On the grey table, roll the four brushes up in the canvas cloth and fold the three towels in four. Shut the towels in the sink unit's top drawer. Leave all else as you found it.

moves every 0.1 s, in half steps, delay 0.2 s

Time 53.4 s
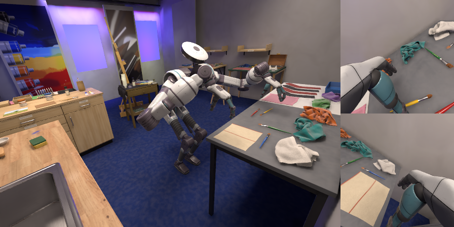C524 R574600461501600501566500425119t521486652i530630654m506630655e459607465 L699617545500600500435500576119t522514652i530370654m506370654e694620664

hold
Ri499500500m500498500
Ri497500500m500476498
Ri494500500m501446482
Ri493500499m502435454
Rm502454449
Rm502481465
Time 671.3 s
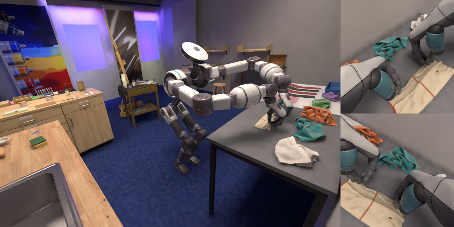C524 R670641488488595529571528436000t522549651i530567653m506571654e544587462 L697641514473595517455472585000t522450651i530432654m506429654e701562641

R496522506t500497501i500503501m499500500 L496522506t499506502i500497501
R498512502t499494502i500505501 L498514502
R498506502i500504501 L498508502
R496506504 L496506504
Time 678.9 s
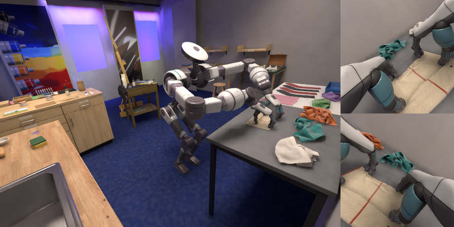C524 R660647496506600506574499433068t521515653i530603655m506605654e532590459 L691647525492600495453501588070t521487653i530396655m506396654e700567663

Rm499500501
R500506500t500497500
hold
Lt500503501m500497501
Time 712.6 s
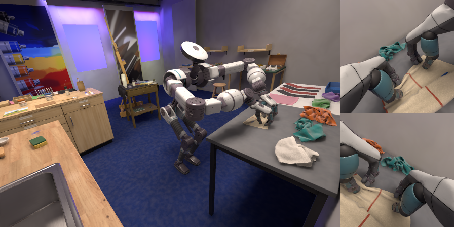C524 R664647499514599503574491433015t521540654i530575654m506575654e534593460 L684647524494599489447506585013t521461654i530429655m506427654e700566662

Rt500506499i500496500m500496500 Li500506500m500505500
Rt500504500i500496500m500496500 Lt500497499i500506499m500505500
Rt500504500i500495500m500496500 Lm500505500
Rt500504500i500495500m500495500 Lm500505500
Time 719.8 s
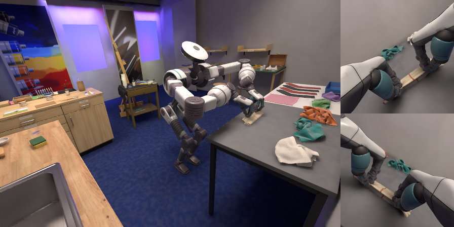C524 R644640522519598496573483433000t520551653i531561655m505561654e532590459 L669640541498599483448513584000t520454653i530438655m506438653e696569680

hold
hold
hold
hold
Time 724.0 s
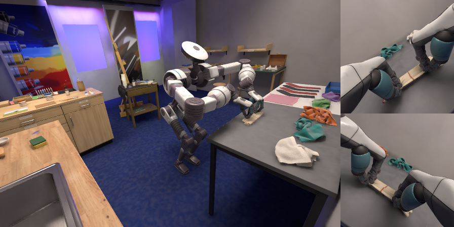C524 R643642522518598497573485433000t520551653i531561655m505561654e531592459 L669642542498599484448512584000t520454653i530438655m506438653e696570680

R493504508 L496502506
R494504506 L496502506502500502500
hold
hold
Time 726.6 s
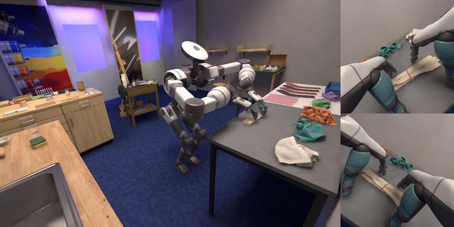C524 R642643523517598498573486433119t521486652i529624655m505630655e531592459 L668643543496599486448510585119t522513652i530370654m506370655e696570681

R498478500e500480498 L500478502
R498474498 L504474500
R500468494 L506468500
R500466494 L506466500e496482506
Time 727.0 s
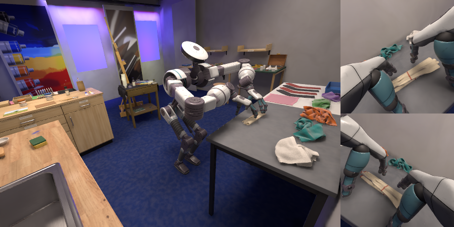C524 R642639524518598498573486433119t521486652i529624655m505630655e532590459 L668639543496599486448510585119t522513652i530370654m506370655e696569682

R499468490500496502500 L508468501500504498500e495484510
R495480484500488506500 L516480501504512498500
R496492478499482508500 L524494506506518496500
R496498476499480508500 L528498506508520497500
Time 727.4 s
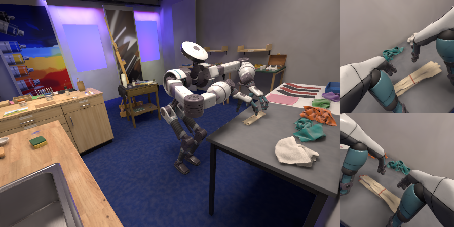C524 R642632522517599498574486435119t521486652i529624655m505630655e529585458 L670632544496599486449510586119t522514652i530370654m506370655e695566684

R496498476499478508500 L525498508508520497500
R494496473499478510500 L525498508506518496500e497510514
R494496475499478510500 L524498508506518496500e497512508
R494496475499478508500 L525498508508520497500e499508508
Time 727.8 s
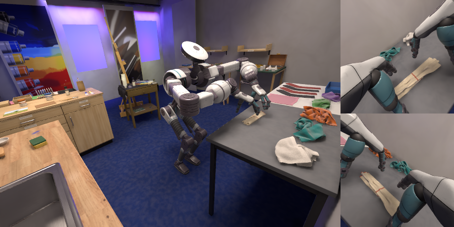C524 R640632517510600500584492447119t521486652i529624655m505630655e522582456 L675631545497600492462506592119t522514652i530370654m506370655e694566686

R496498478499478508500 L525498508508520497500e498500502
R496496476499480508500e476482496 L525496508508520497500
R495498480499482508500 L522496506506516498500
R497494488 L512496503
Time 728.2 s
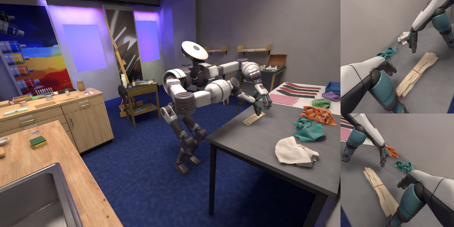C524 R639631513504600500591497459119t521486652i529624655m505630655e517580456 L680631547499600497474503597119t522514652i530370654m506370655e693567687

L502502502502502500500
R500500500500500500500
hold
Lt501499501i500499500
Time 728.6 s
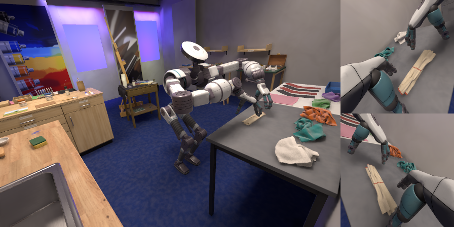C524 R638631510500600500594500467119t521486652i529624655m505630655e515578455 L682630548500600500481500598119t522514652i530370654m506370655e693566687

Lt527484503i501488495m500493499
Lt563448494i504473485m500479496
Lt570413471i506465477m500460487
Lt536395448i506468475m501453476
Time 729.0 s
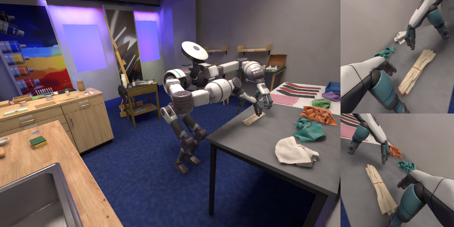C524 R638630510500600500594500467119t521486652i529624655m505630655e515578455 L682630548500600500481500598119t530510653i530367652m506368655e693566687

Lt490411448i504476478m501471481
Li502486486m500487489
Lt480478486m500493492
Lt492492495i501495494
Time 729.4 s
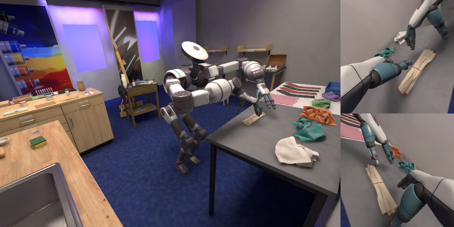C524 R638630510500600500594500467119t521486652i529624655m505630655e515578455 L682630548500600500481500598051t595396606i537331629m506318633e693566687

Rt502501500i501507498 Lt494496498i501496494
Rt529518503i502514495m500506499 Lt496498500i500497497
Rt564554493i504532484m500521496 Lt500500501i500498497
Rt570588470i506540475m501537488 Lt499500500i500497496
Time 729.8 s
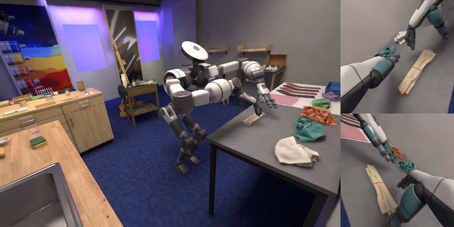C524 R638630510500600500594500467119t524488652i530628654m505631654e515578455 L682630548500600500481500598035t575373591i538324621m506311626e693566687

Rt534605447i506534475m501546477 Lt501500500i500500499
Rt488588449i504520482m501530482 Lt498499500i500501501
Ri501508492m500515488
Rt482520488i500502498m500508492
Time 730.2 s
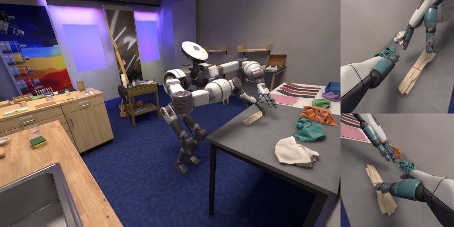C524 R638630510500600500594500467073t601575624i536666632m506671642e515578455 L682630548500600500481500598036t574373592i538322618m506311625e693566687

Rt490507497i500500499 Lt501500500
R500502502t494503499i500501499 L500502500498500500500
R500506506498500496500i500500499 L494508502496500498500t501500500
R497514514497500492500i500502498 L488514505492500497500t499499500
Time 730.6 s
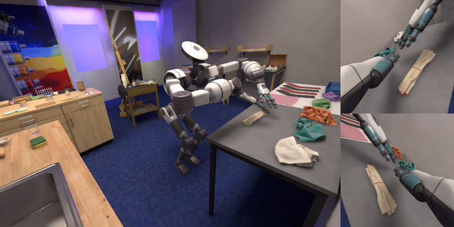C524 R638630510500600500594500467034t575626593i537672627m506689626e515578455 L682630548500600500481500598036t575373592i538323620m506311625e693566687

R494524522495500488500t500501499i501503496 L479522507486500497500t499500500
R494534528493500481500i501504494 L475532510480500497500
R494544534492500477500i501504495 L469544514476500496500
R489552535492500473500t500500499i500504495e486564505 L467552516472500496500t498499500
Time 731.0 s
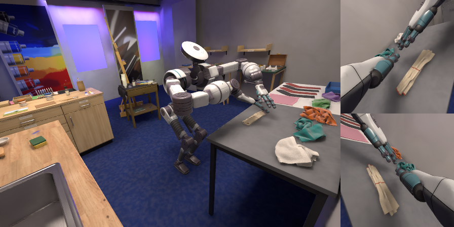C524 R638634513507600497594493467034t573628592i537674624m506689626e513584455 L679634549502600493481507598036t576373592i538323620m506311625e692570692

R487558535492500473500t501500500e483570507 L467558516470500496500t498499500
R486560531492500473500t499500500i500503496e479576509 L471560518472500494500t498499500
R486558527492500475500e477578510 L477560518474500494500t498499500
R486556521492500477500e475576514 L483556517476500496500
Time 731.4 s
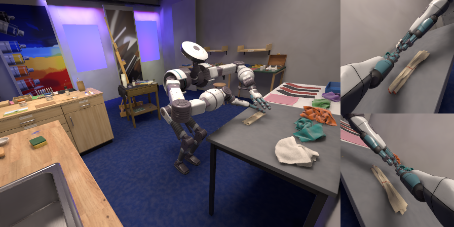C524 R636645520525596491591473468034t574628591i537675623m506690626e510598456 L673645551505596474482527595035t574373592i538323620m506311625e687579702

R487554519493500483500e477566514 L485554515482502497500
R487554515497500490500e481554513 L487552515488502497500t501500500
R491544511e489538509 L491544511
R494534506e495524508 L495532508t501500500
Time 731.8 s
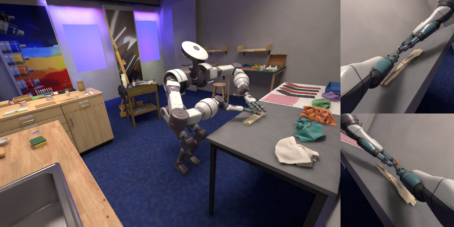C524 R634655524538592487586460470034t572628592i537675622m506690626e506609458 L669654554507592461483540590035t573372592i538323620m506311625e685582706

R498518504 L498518502t499499500
L498508502t499500500
Lt501500500
Lt499500500
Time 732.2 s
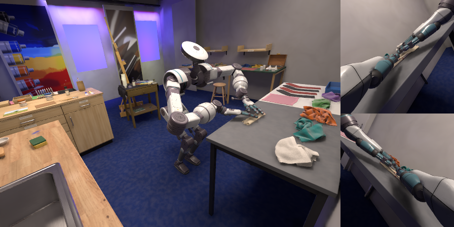C524 R633662526540591486586458470034t572628592i537676622m506690626e505615460 L668662555508591458484542589036t575373592i538323620m506311625e684584706

Lt499500500
R500506500 L500506498t497499500
R500514500 L500514498t498499500
R500522500 L500520500
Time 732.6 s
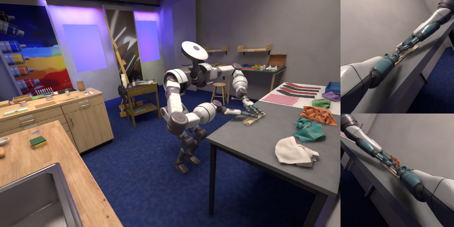C524 R633662526540591486586458470034t572628592i537676622m506690626e505615460 L668662555508591458484542589036t574373592i538323620m506311625e684584707

R500522498 L500520500
R502516496 L504514496
R507508490 L509506491
R511504487e504492498 L513504489
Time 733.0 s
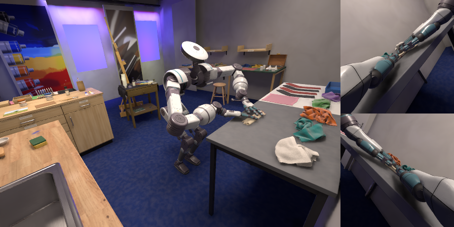C524 R633666525540591486586458470034t572628592i537676622m506690626e504617461 L668665555508591458484542589035t573372592i538323620m506311625e685585705

R513502485500500500500e504490496 L513502487
R513502487i500502496e504492498 L511502487
R511502487i501502496 L511502485
R511502485i501502495 L513502485
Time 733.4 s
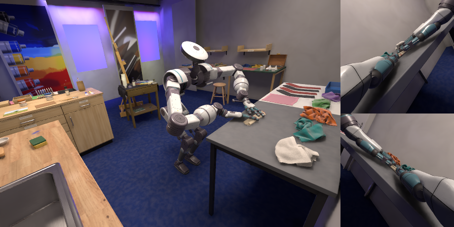C524 R635666523540590486585457470035t572628592i537677621m506690626e504617461 L670666553508591458484543589035t573372592i538322619m506311625e687585702

R513502485i501502495 L513504487i500502502
R513502487i500503494 L511504487
R511500487 L511504487
R511502487i499499501 L511504487
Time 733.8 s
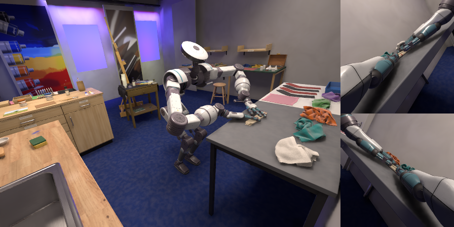C524 R637667520540591486585458470035t572628592i538678619m506690626e504616460 L672666550508590458484543589036t573372592i538321618m506311625e688585700

R513502487i500497505 L511504487i499503503
R513502487e506492496 L513504487i499503504
R511500487i500499502 L513504487i499503504
R507500490i500499501 L509504491
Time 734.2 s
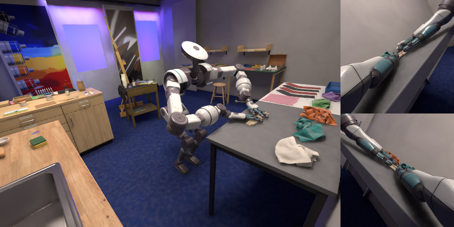C524 R640667517540591486585458470035t572628592i538678618m506690626e505615460 L675666547508590458484543589035t573372592i537322618m506311625e690585697

R504500496i500499501 L502502494
hold
R500500500
Ri500501500 Li501502502
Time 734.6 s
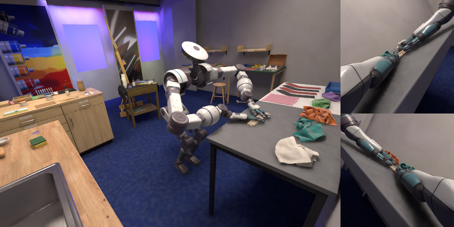C524 R641667516540591486585458470035t572628592i538677619m506690626e506615460 L676666545508590458484543589035t573372592i537323620m506311625e690586696

hold
hold
R500490500i500501499 L500490500
R500478500i500501498 L500478500
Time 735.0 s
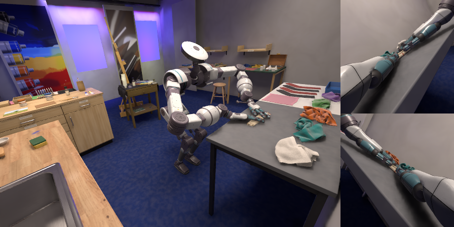C524 R641667516540591486585458470035t572628592i538678619m506690626e505614460 L676666545508590458484543589035t573372592i537323620m506311625e690586696

R500470500 L500470500
R498472502 L498474504i500499499
R487482515i500502498e502490498 L487482517i500498498
R474492532i500502498 L474494530
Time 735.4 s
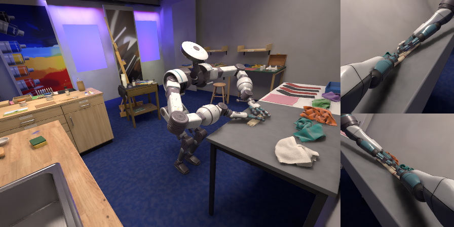C524 R641663516540591486585458470035t572628592i538677621m506690626e506613459 L676663545508591458484542589034t573372592i538325621m506311625e690584697

R465498540i500502497 L467498540
R467500538i500502498e498512504 L467502538
R480510525e500510504 L478510524
R493520510e502512504 L491520507
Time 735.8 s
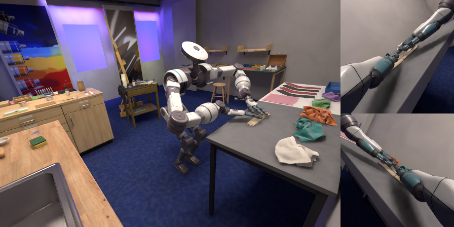C524 R636661522540591486585458470035t572628592i537677621m506690626e505614460 L671660552508591458484542589035t573372592i538323620m506311625e686584705

R500528500i500500499e500512504 L500526500
R502528498i500499501 L502526498
R504516494i500498502 L506514494
R509506491 L509506491
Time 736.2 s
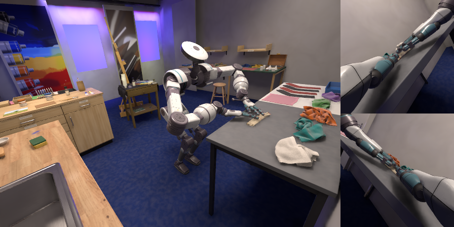C524 R634664524540591486585458470036t572628592i538679618m506690626e505616460 L669664554508591458484542589035t573372592i538323620m506311625e686585705

R511500487i500499501 L511502487m500501502
R513500485 L511502485e511492483
R513500485 L513502485m500502503
R511500485 L513500485
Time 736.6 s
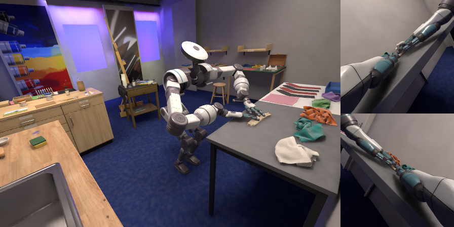C524 R636666522540591486585458470035t572628592i538677619m506690626e505616460 L671666552508590458484543589036t573372592i538322619m506309624e687585701

R511502487 L511502487m500501501
R511502487 L511500487
R511500487 L513500487m500499499
R511500487e506490498 L513500487
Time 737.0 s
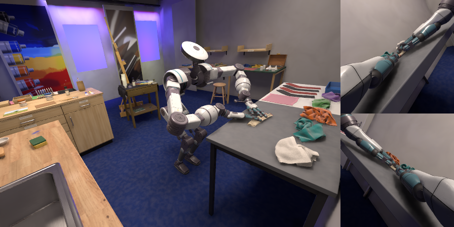C524 R638666519540591486585458470035t572628592i538677619m506690626e505615460 L673666549508591458484542589035t573372592i538322619m506311627e689584698

R513500487 L511502487
R513500487 L511502487
R511502487 L511502487
R511502487 L511502487i499502502
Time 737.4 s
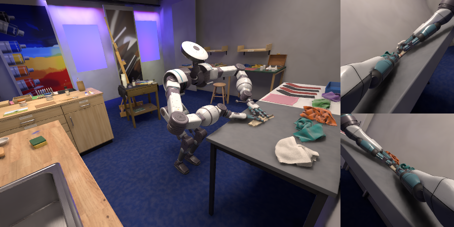C524 R641666517540591486585458470035t572628592i538677619m506690626e505614460 L676666546508591458484542589036t573372592i538322619m506310626e690584697

R507500492 L507502490
hold
hold
Li500502502
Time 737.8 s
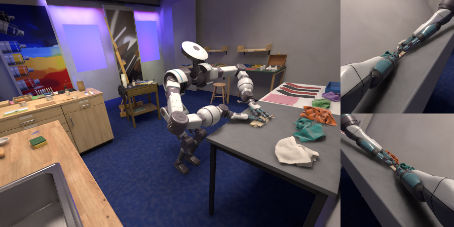C524 R643667514540591486585458470035t572628592i538677619m506690626e506614460 L678666544508590458484543589036t573372592i537322618m506310626e691585694

hold
Li500502503
hold
R500496500 L500496500
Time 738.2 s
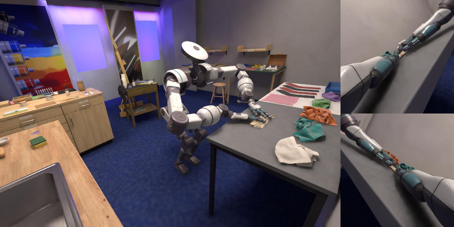C524 R643666514540591486585458470035t572628592i538677619m506690626e506614460 L678666544508590458484543589035t573372592i538322619m506310626e691585694

R500486500 L500488500
R500480500 L500482500i500502502
R500478500 L500478500i500500499
R500478496502500506500e511468493 L504476498508500503500i500499498
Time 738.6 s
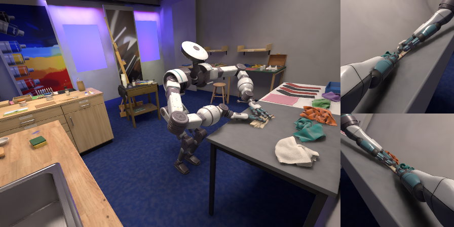C524 R643665514540591486585458470035t572628592i538677619m506690626e506613459 L678664544508590458484543589035t573372592i537324621m506310626e691584695

R501474490505500516500 L510474497518498503500i500498498
R503470484508500525500 L514472495524500504500e510468477
R501470482510500529500 L514470495530500506500
R501466480510500529500 L514468495532500506500
